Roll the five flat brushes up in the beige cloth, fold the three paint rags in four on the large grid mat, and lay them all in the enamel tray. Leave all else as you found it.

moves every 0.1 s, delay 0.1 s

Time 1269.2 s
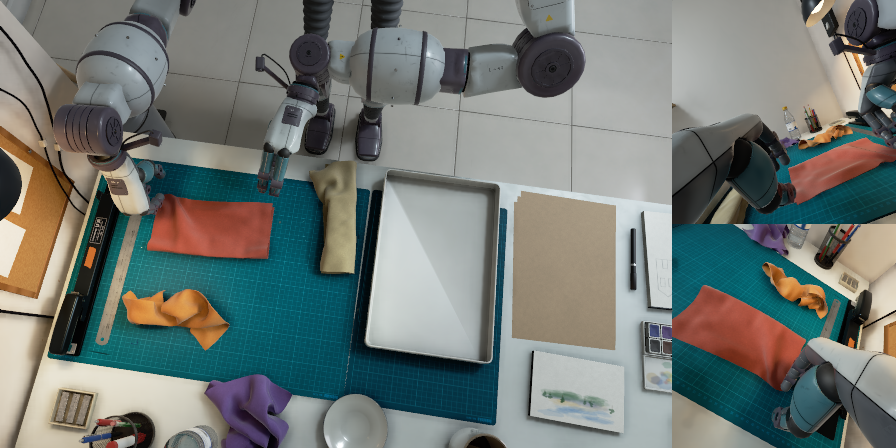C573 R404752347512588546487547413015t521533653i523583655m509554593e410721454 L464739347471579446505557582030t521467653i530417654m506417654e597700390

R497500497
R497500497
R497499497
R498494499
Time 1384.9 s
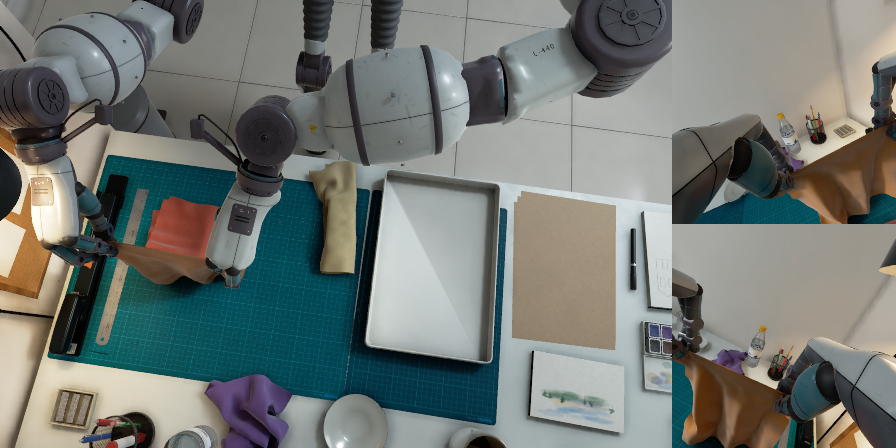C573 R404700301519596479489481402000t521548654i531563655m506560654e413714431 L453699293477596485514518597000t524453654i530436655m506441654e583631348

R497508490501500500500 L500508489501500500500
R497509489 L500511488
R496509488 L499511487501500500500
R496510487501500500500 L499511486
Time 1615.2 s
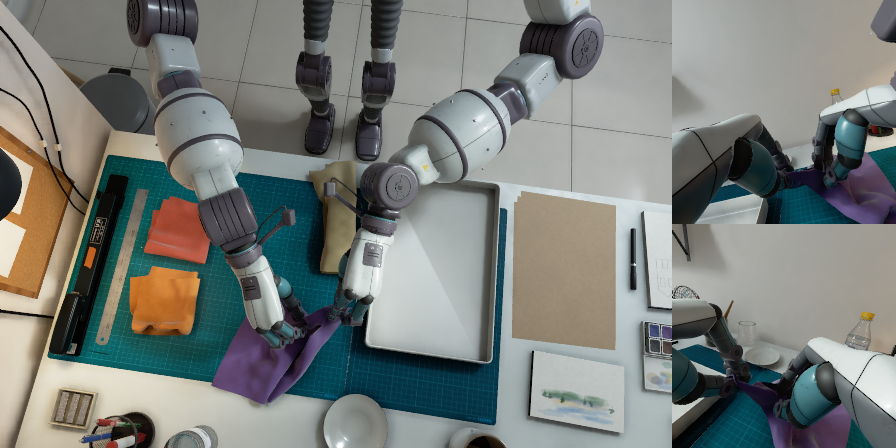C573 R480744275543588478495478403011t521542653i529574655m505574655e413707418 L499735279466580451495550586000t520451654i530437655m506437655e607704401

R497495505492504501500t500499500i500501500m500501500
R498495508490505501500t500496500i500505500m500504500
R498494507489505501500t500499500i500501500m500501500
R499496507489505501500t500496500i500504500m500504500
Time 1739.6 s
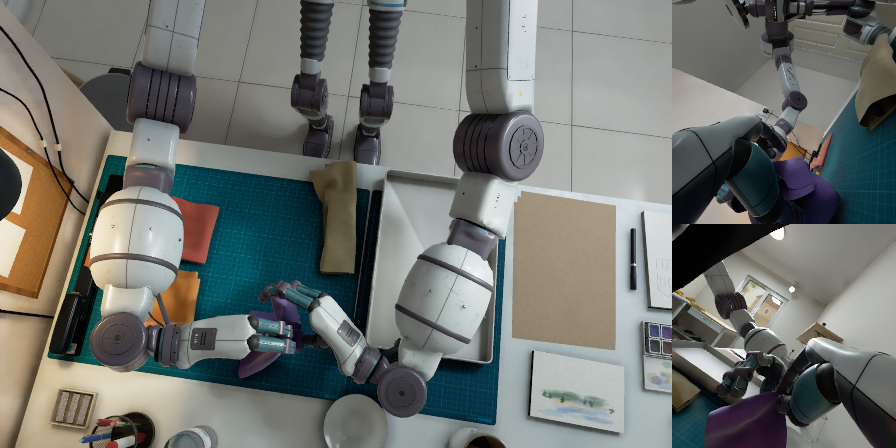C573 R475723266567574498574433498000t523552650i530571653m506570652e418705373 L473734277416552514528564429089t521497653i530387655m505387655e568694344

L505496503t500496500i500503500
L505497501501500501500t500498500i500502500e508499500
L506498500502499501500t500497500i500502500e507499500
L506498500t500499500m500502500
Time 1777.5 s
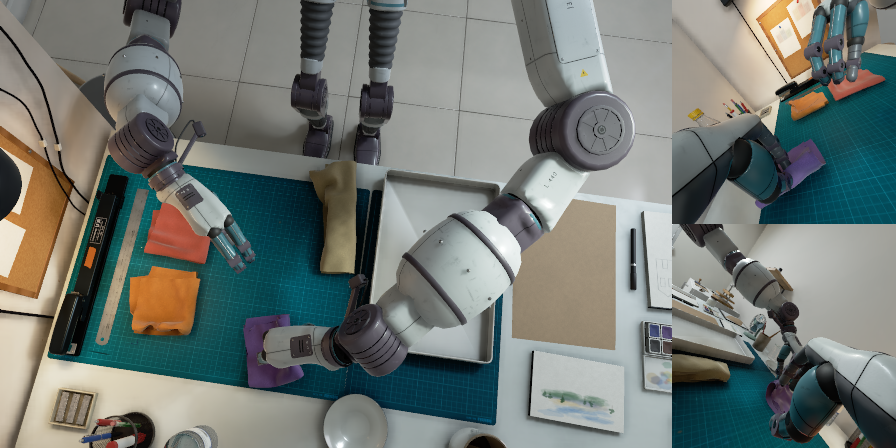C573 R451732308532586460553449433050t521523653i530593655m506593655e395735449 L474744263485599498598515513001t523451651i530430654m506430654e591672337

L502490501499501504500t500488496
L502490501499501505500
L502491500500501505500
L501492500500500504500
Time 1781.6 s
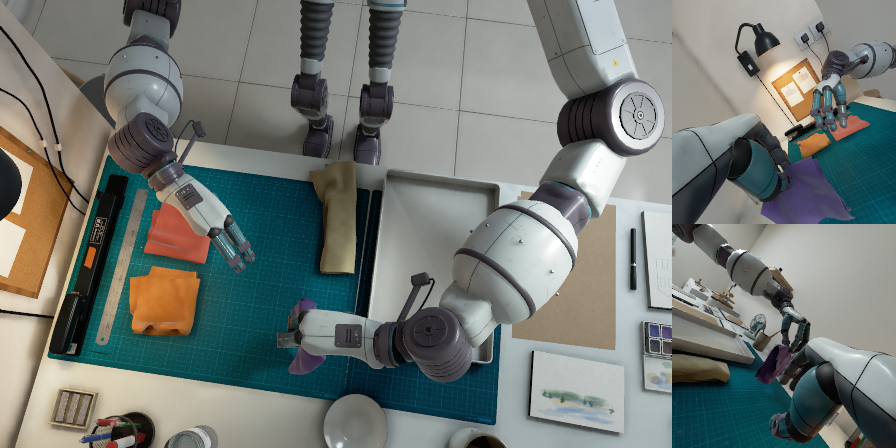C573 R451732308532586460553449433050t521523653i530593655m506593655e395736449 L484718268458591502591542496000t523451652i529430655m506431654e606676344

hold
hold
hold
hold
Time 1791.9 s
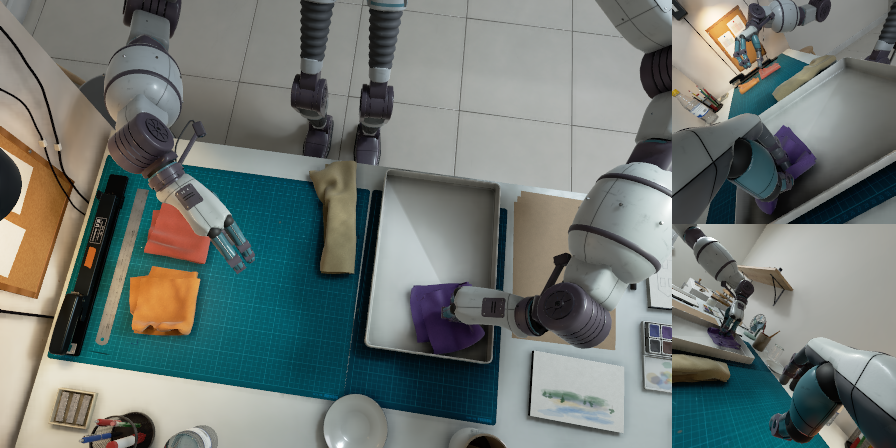C573 R451732308532586460553449433050t521523653i530593655m506593655e395735449 L563751280503600499599496485000t523452653i530431655m506432654e641670367

L497500500i500498500m500497501
L497500500t498507501i500495500m500494501
L497500500t499503500i500498500m500499500
L497500501500500501500t500504500i500496500m500496500
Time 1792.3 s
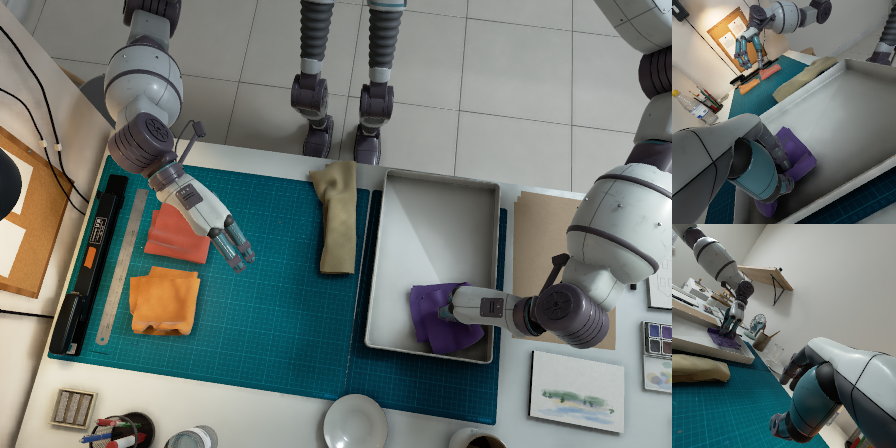C573 R451732308532586460553449433050t521523653i530593655m506593655e395735449 L562751281503600500599497485008t521456654i530428655m506428655e640671367

Lt500503500i500496500m500497500
L499500500t500503500
hold
hold
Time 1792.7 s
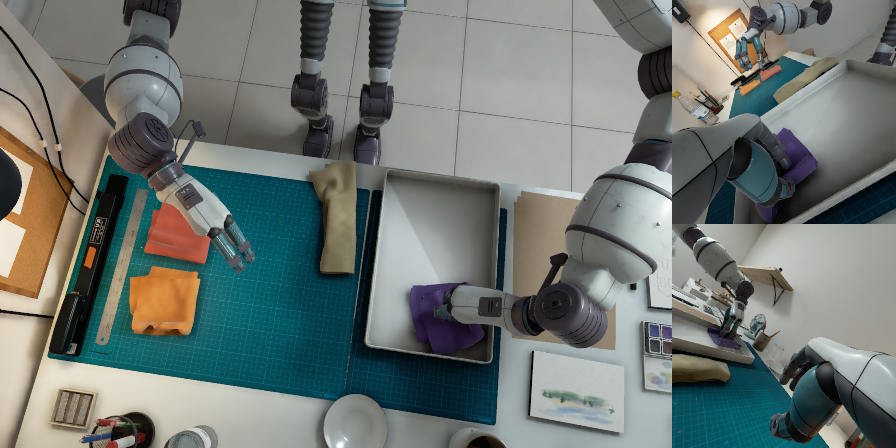C573 R451732308532586460553449433050t521523653i530593655m506593655e395735449 L562751281502600500599498485017t521460654i530423655m506423655e640671367

hold
L499500500499500496500
L499501500499500492500
L498501500499500491500e497491493
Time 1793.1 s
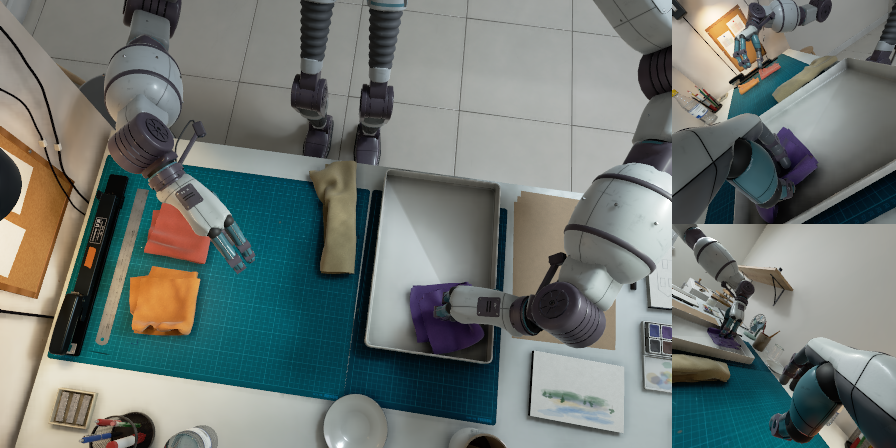C573 R451732308532586460553449433050t521523653i530593655m506593655e395735449 L561752281505600499599495485018t521461654i530423655m506423655e640671367

L498502501499500491500m500499500
L498500501499502495500t500502500i500498500m500497500
L499500502500505499500t500501500i500499500m500499500
L499500501500506501500t500504500i500496500m500496500
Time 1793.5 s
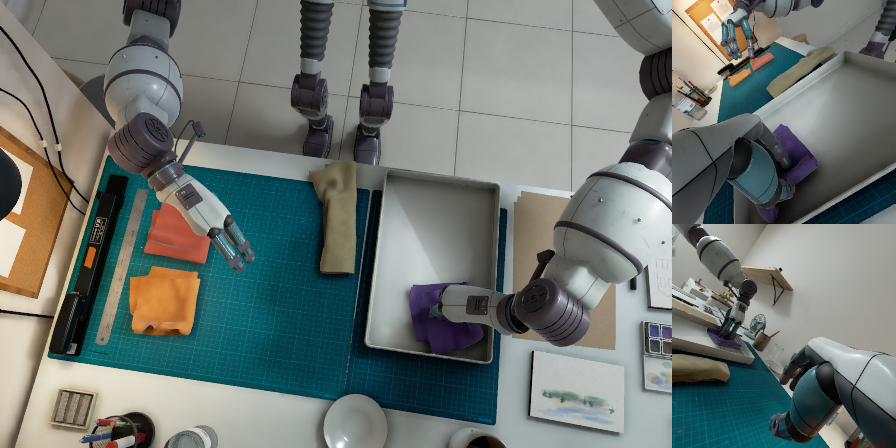C573 R451732308532586460553449433050t521523653i530593655m506593655e395735449 L561752281515599498598485484020t521462653i530422655m506422655e639668364

L498501501500506501500t500501500i500499500m500499500
L498500502500506501500t500504500i500496500m500496500
L498500502501506501500t501501500i500498500m500499500
L498500502501506502500t501504500i500494500m500496500
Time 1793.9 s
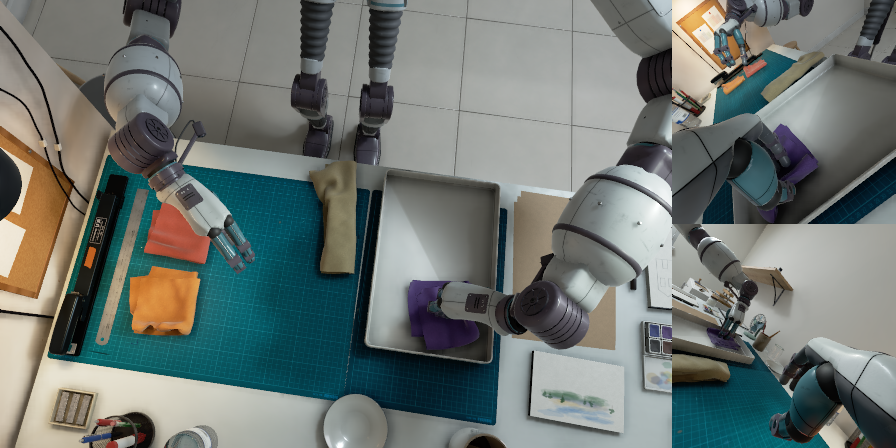C573 R451732308532586460553449433050t521523653i530593655m506593655e395735449 L560752282513599496596487475025t521465654i530419654m506419655e638669364

L498500502501506502500t500501500i500497500m500499500
L498501502500505501500t500504500i500495500m500496500
L498500502500505501500t500501500i500499500m500499500
L500495501501503503500t500504500i500497500m500496500
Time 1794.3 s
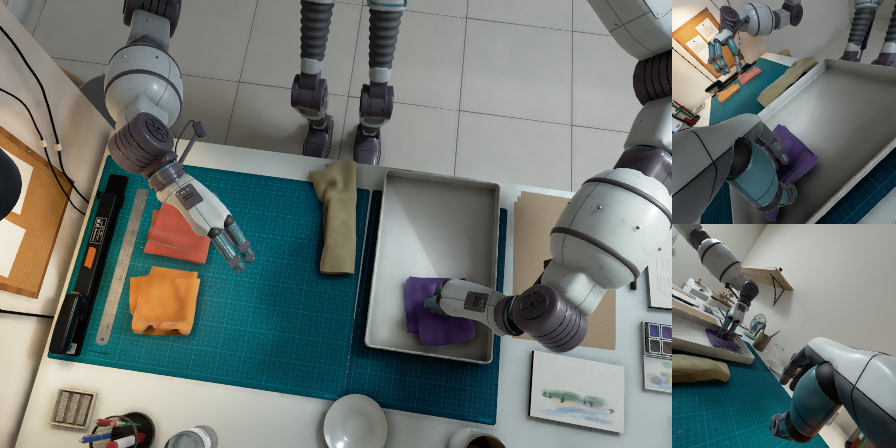C573 R451732308532586460553449433050t521523653i530593655m506593655e395735449 L560752283510599496594489468031t521467654i530415654m506417655e636670363

L501489500502501506500t500501500i500499501m500499500
L502486499503499507500t500504500i500497500m500496500
L502485499503498507500t500504500m500497500
L502483500503497508500
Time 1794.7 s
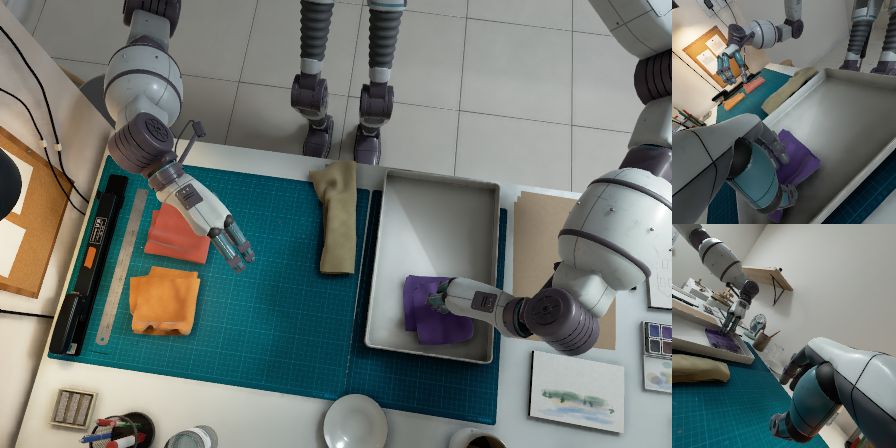C573 R451732308532586460553449433050t521523653i530593655m506593655e395735449 L559747283502600499594498466037t521471653i530412655m506413655e637670364

L502479502503497509500t500501500i500501500m500500499e509494506
L502476503503496509500t500501500i500499500m500499500
L502474502503496509500
L501476503503496509500t500501500i500498500m500498500
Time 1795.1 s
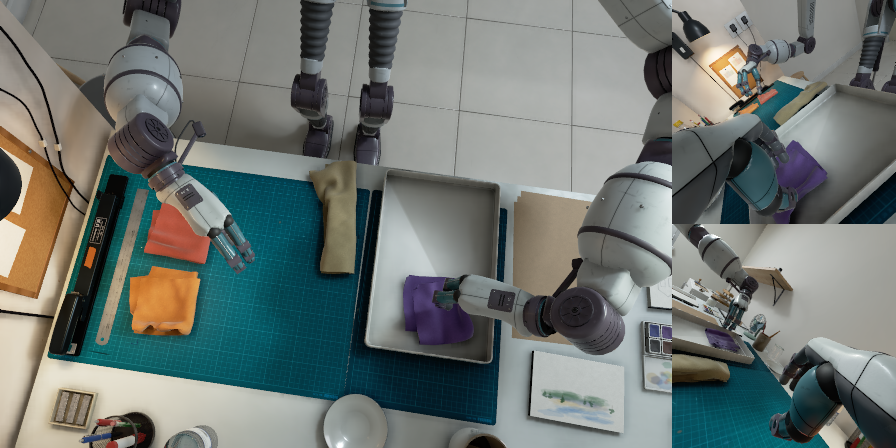C573 R451732308532586460553449433050t521523653i530593655m506593655e395735449 L560738284490599503595510471041t521473653i530412654m506411654e641668366

L502478502503496509500
L501486501
L500495500501499503500
L499500500
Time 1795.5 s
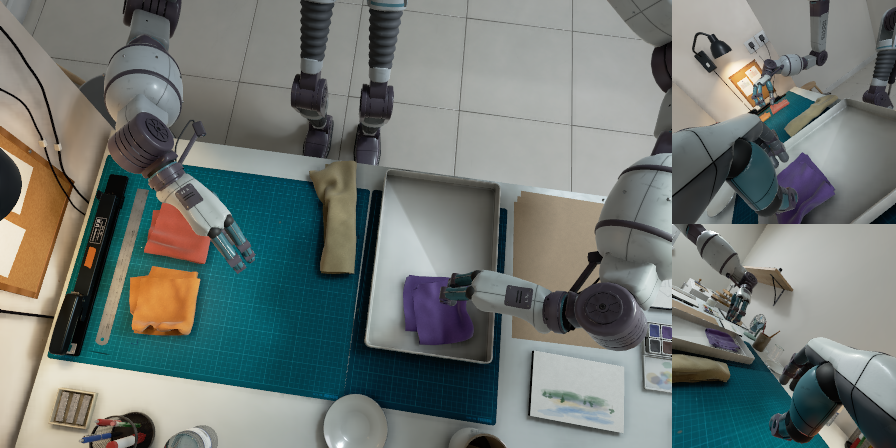C573 R451732308532586460553449433050t521523653i530593655m506593655e395735449 L560731285480598505595520475043t521474653i530410654m506410654e644667369

hold
L499501500500501499500t500502500i500499500m500499500
L494504499498505498500t500503500i500498500m500498500
L487508498497509496500t500501500i500499500m500499500
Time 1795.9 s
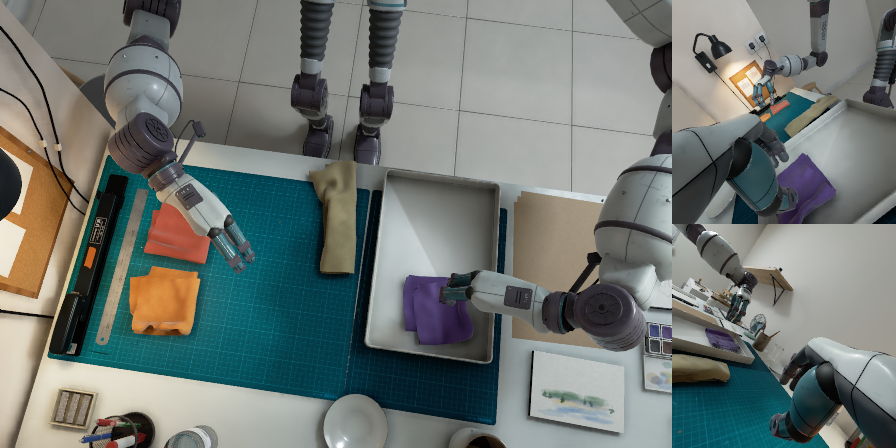C573 R451732308532586460553449433050t521523653i530593655m506593655e395735449 L559731284480598505595520475045t521474653i530410654m506409654e644667369

L483510497496511495500t500503500i500497500m500497500
L483510496496511495500t501501500i500499500m500499500
L484510497496511495500t501505500i500495500m500496500e482500483
L484510498496511495500t500501500i500499500m500499500e482500483
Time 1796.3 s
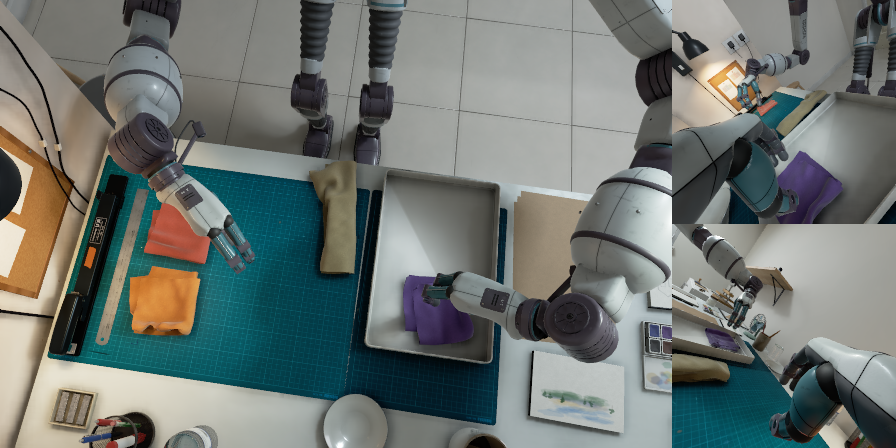C573 R451732308532586460553449433050t521523653i530593655m506593655e395735449 L553735283487599502590513459049t521477653i530407655m505407654e637669363

L484510497496512495500t500504500i500496500m500496500e482500484
L483511497496512495500t500501500i500499500m500499500
L483510497496511495500t500504500i500496500m500496500
L484509497497511496500t500501500i500499500m500499500
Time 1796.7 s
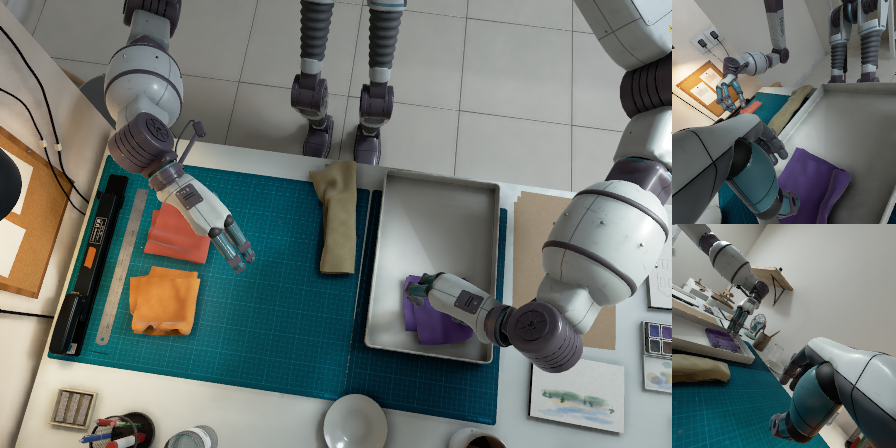C573 R451732308532586460553449433050t521523653i530593655m506593655e395735449 L547740282494600498583504444056t521480653i530404655m505404654e630669357

L488510498497509496500t500504500i500496500m500496500
L492512500498507497500t500501500i500499500m500499500
L493512500498506497500t500504500i500496500m500497500
L494512500498505497500t500501500i500499500m500499500
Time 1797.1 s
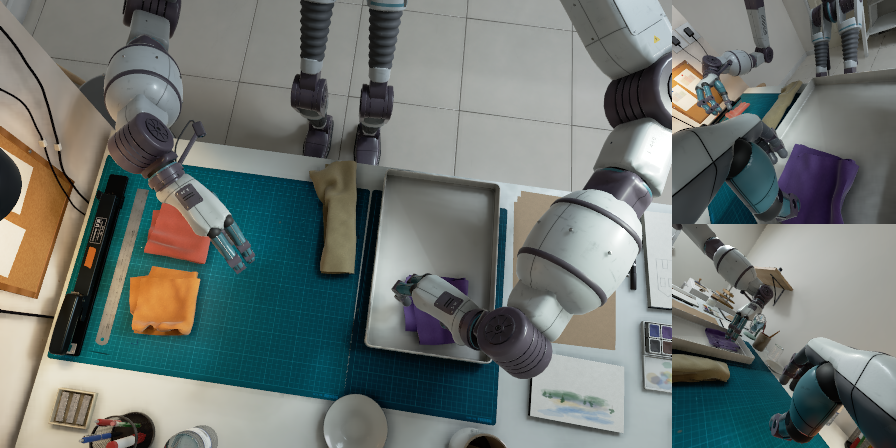C573 R451732308532586460553449433050t521523653i530593655m506593655e395735449 L542744281498600495576498434061t521483653i530401655m505401654e624671353

L494512499497505497500t500503500i500497500m500497500
L494512500498505498500
L496509500499504499500
L499506500
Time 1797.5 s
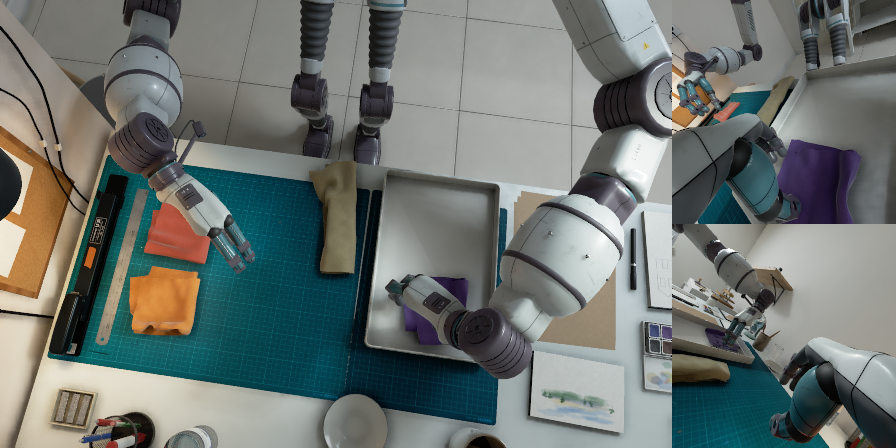C573 R451732308532586460553449433050t521523653i530593655m506593655e395735449 L540749281501600492570494429067t521485653i530398655m505398654e620672351

L500505500
L500505500
L500505500
L500504500t500499500i500502500m500502500
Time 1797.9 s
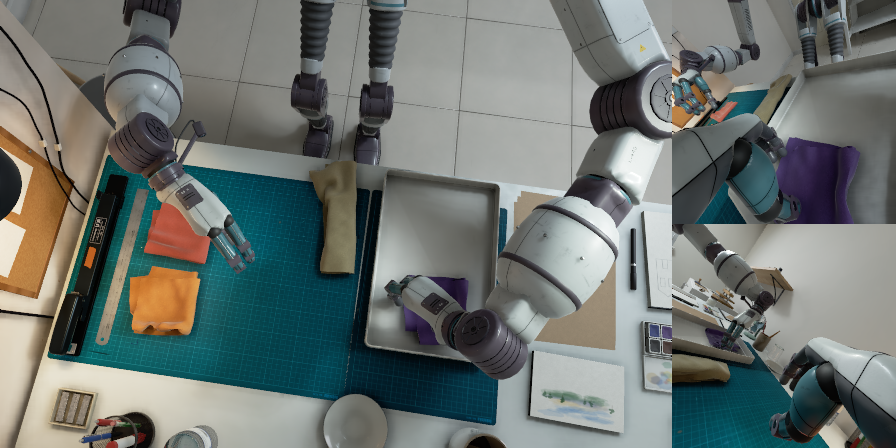C573 R451732308532586460553449433050t521523653i530593655m506593655e395735449 L540751281501600492570493429067t521486653i530398655m505398654e619674350

L499503501t500496500m500501500
L498501501t501493500i500504500m501502500
L498500501t500497500m500502500
L498500501
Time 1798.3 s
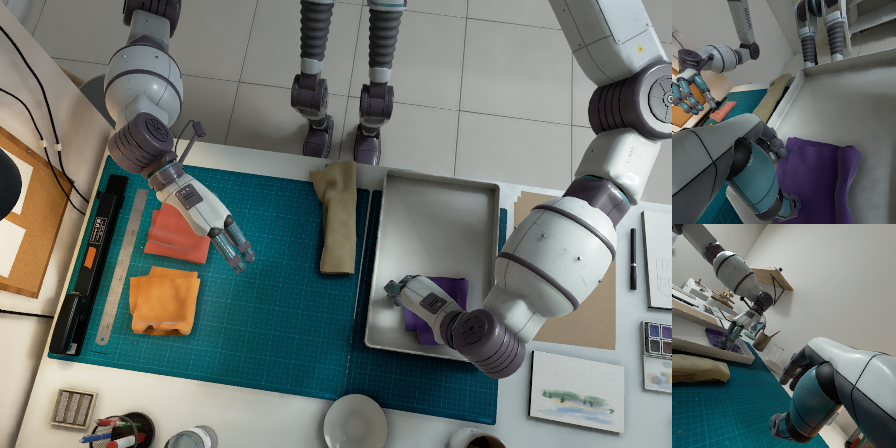C573 R451732308532586460553449433050t521523653i530593655m506593655e395735449 L539752281501600492570493429061t522481653i530401655m506399654e618674351

L498500502t500496500i500504500m500503500
L498500502t500492499i500506500m500504500e502496500
L498500502t500491499i500506500
L498500502499500500500t500492499i500506500m500505500
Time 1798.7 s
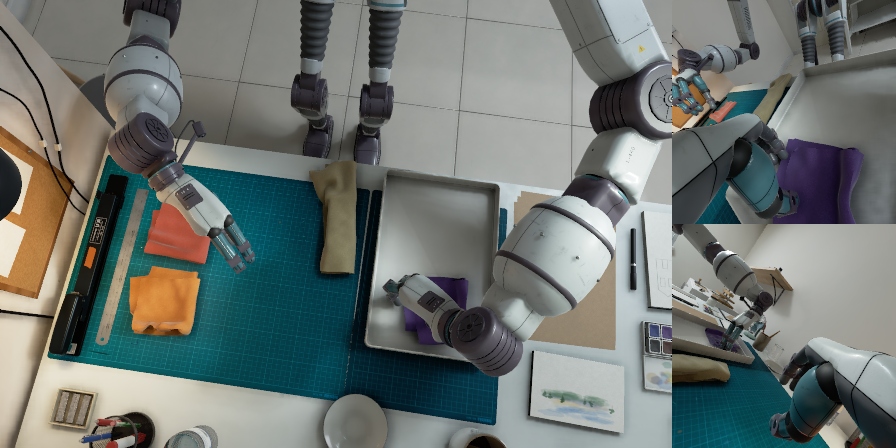C573 R451732308532586460553449433050t521523653i530593655m506593655e395735449 L539752282501600492570493429051t522476653i530406655m506403654e619674351

L498501503t500494499i500506499m500505499
L499500502t500494499i500505499m500505499
L499500501t500495499i500504499m500504499
L499500502500500499500t500496500i500503500m500504500
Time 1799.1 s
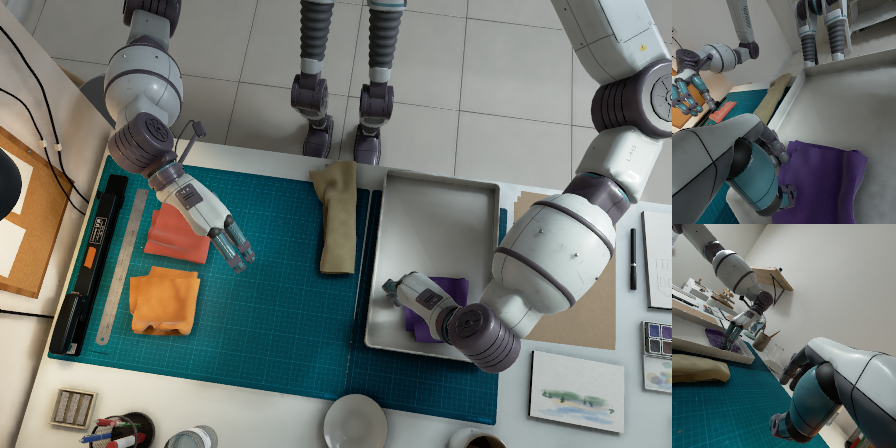C573 R451732308532586460553449433050t521523653i530593655m506593655e395735449 L538752283501600491570493429037t522468652i530413654m506409653e619673351

L499500501
Lt500500501
Lm500502500
Lt500502501
L500500500500499501500
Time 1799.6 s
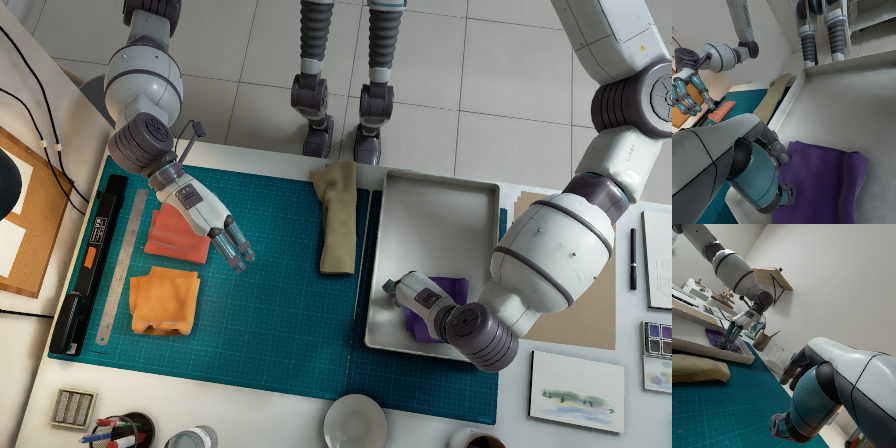C573 R451732308532586460553449433050t521523653i530593655m506593655e395735449 L538752283502600491570492429032t522466652i530415654m506412654e619673351

L500497500503497504500t500502501i500499501m500500501
L501493499507495506500t500503500i500498501
L502491499508493508500t500504500m500499501
L501492498508492509500t500502500i499500500m500501500
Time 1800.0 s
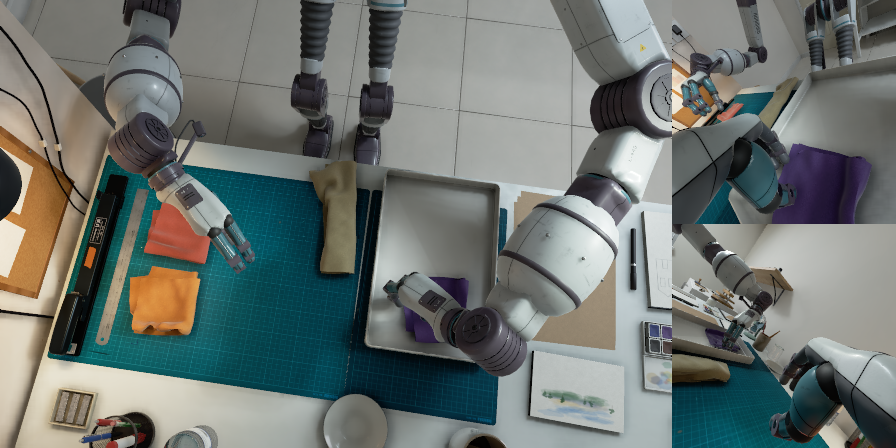C573 R451732308532586460553449433050t521523653i530593655m506593655e395735449 L538750283496600497573501432035t522469653i530414655m506413654e619674351

L502493499508492509500i500501500
L502493499508493508500m500501500
L503495499508493509500t500499500
L503498499508492511500
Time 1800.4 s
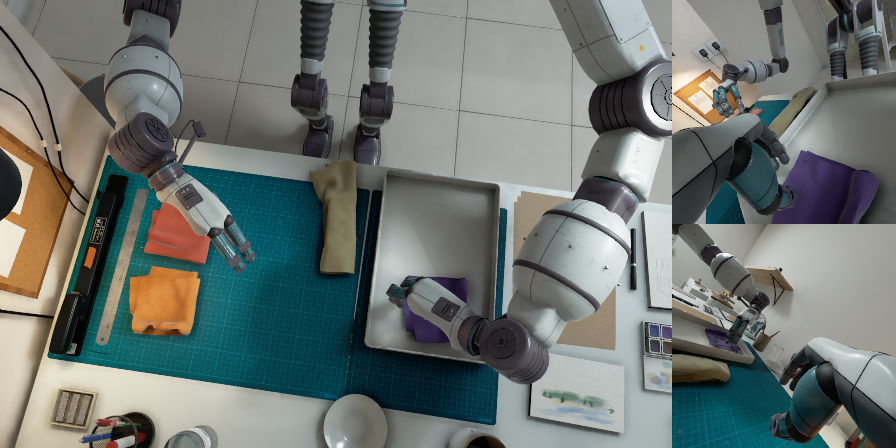C573 R451732308532586460553449433050t521523653i530593655m506593655e395735449 L538747283484598507579517442036t521470653i530414655m506414654e620676353

L505501500508491511500m500501500
L506501499507491511500t500499500i500501500
L505500499507491511500t500496500i500503500
L505500500507492512500t500499500i500501500m500501500e504509508
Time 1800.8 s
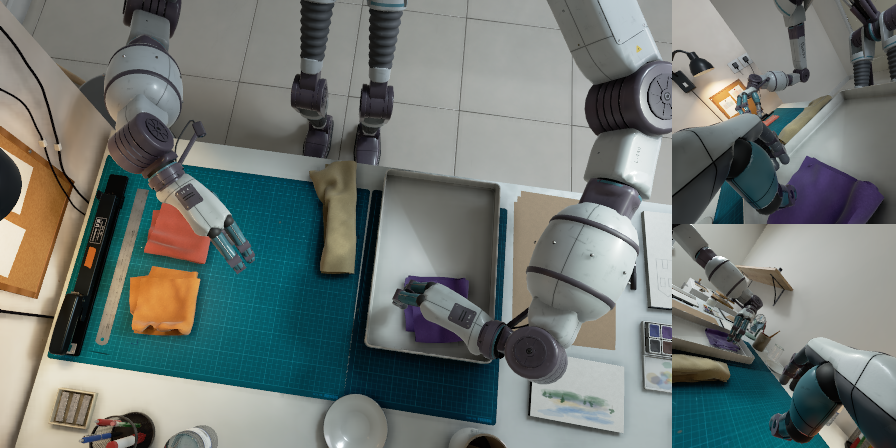C573 R451732308532586460553449433050t521523653i530593655m506593655e395735449 L539746283467593515582536454034t522469653i530415655m506415654e621681356

L504500500507492511500
L505501499507492511500m500501500
L503504500506493509500
L502506500503495508500i500501500
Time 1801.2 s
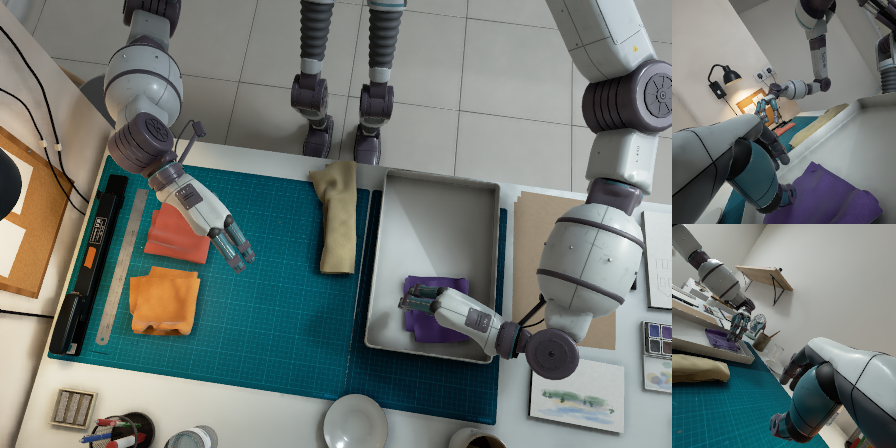C573 R451732308532586460553449433050t521523653i530593655m506593655e395735449 L540746283451585519579553468032t522469653i530416655m506416654e622685359

L501506500502496507500t500499500
L502507500502496506500m500501500
L502507500502496506500
L501506500502496506500
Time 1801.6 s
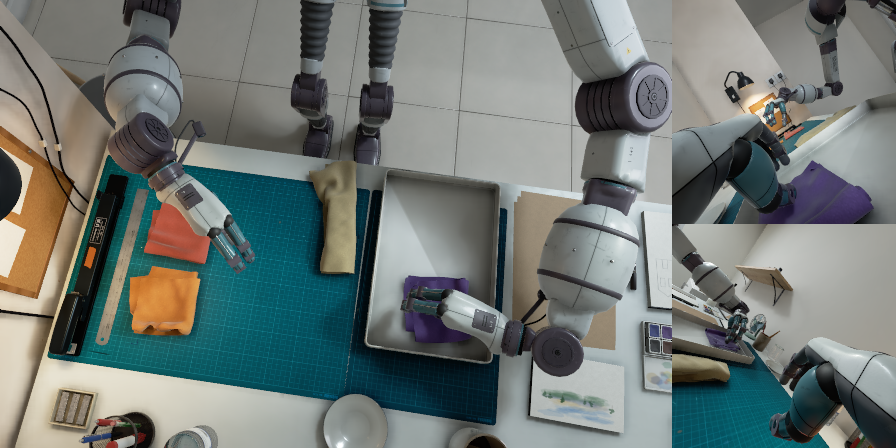C573 R451732308532586460553449433050t521523653i530593655m506593655e395735449 L540748283442579519575561475031t522468653i530417655m506416654e622690362

L497504500501497504500
L492501500
L488501500500499500500
L488501500
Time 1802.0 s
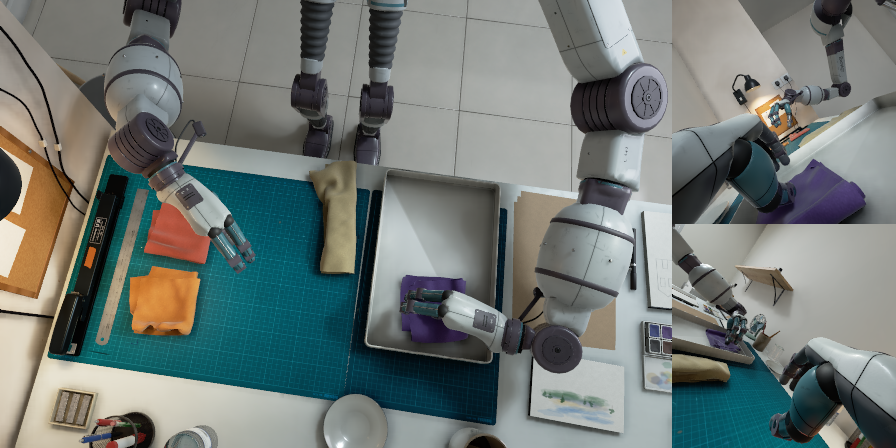C573 R451732308532586460553449433050t521523653i530593655m506593655e395735449 L539749282438576518573565478029t522466653i530417655m506417654e621692363

L489501499500499501500
L489501499
L489501499t499502501e496500498
L489501499501499501500e497500498
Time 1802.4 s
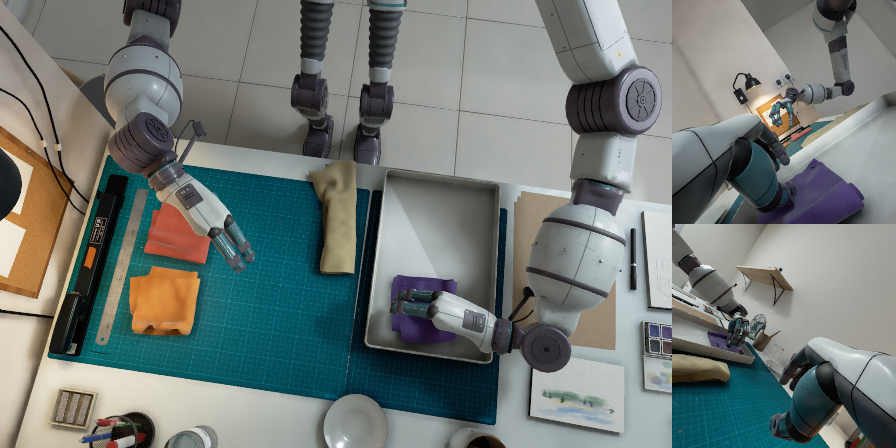C573 R451732308532586460553449433050t521523653i530593655m506593655e395735449 L534749282437576517573565479029t522466653i530417655m506417654e620694363

L489501499t499503501
L489501500500499501500t499503500
L489500500
L489501500500499501500t499504500
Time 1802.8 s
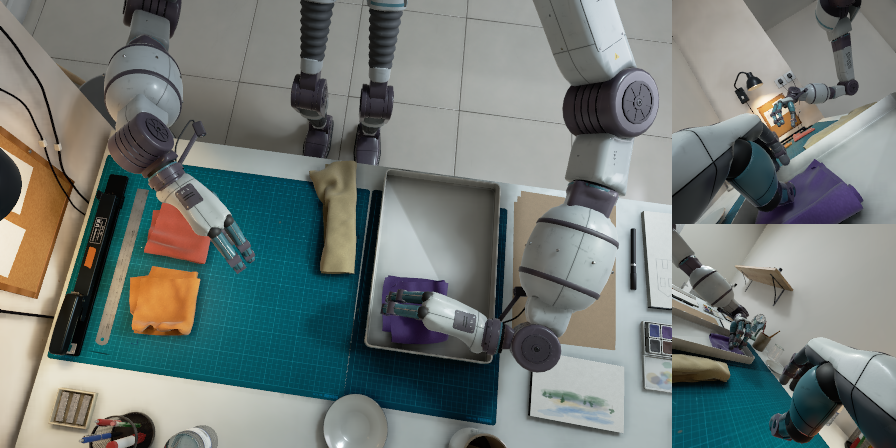C573 R451732308532586460553449433050t521523653i530593655m506593655e395736449 L529749282436575517573566481029t521466653i530417655m506417654e618694362

L489501499t500504500
L489501499
L491501500500500501500
L493502501t500503501
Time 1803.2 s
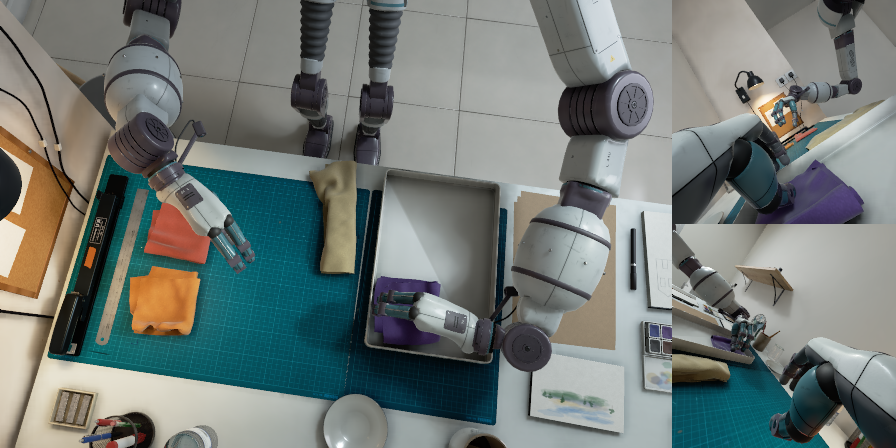C573 R451732308532586460553449433050t521523653i530593655m506593655e395736449 L525749282436575517572567481030t521467653i530417655m506417654e617695362

L495502501500500501500
L495502501500500501500
L495502501
L495502501501500501500
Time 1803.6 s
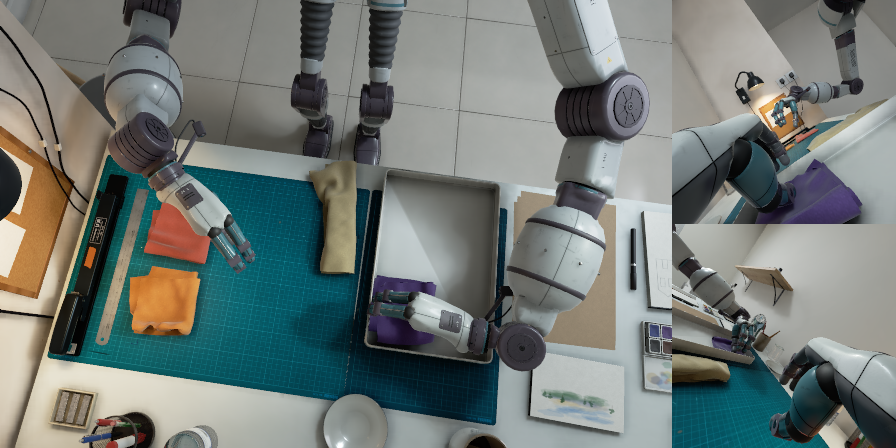C573 R451732308532586460553449433050t521523653i530593655m506593655e395735449 L523749282435574517571567481030t521467653i530417655m506417654e616696362

hold
hold
hold
R500499504 L499496501t500505501
R501498508 L500492501499500499500m500499500e507493500
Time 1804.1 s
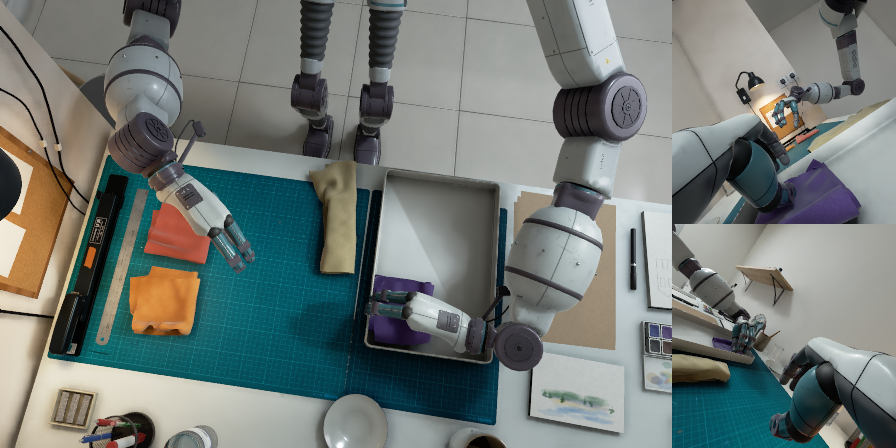C573 R451732308532586460553449433050t521523653i530593655m506593655e395736449 L522749282434573517571568482030t521467653i530417655m506417654e615696362

R501497510500501500500 L500488500499500498500
R501497510 L501487500499500497500t500499500i500499500
R501498510 L501488500t500498499
R501497510 L500487499499500498500i500498500m500499500
